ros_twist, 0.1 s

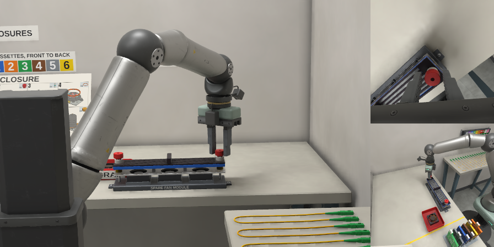R 464 -360 96, 0 0 -100, -61 -79 0, 35. Camera -1164 -250 501, 98 -1 -20, -2 -100 -2

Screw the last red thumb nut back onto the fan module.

twist: {linear: {x: 0.000, y: -0.001, z: 0.000}, angular: {x: 0.00, y: 0.00, z: 0.00}}
gripper: {position: 0.014}
